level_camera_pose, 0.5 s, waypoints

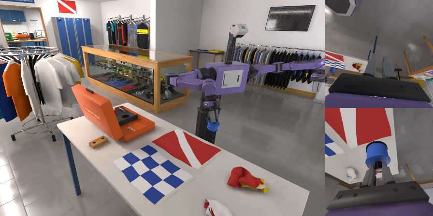R 336 522 996, 23 93 -30, 80 0 60, 21. L 1173 420 1317, -25 88 -40, 85 0 -52, 20. Base. Camera 776, 1 41 91, 100 -2 0
R584631499523593470580500560021 L793605579475588460585500448020 B500500500

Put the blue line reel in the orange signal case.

R584631499523593470580500560013 B571490325
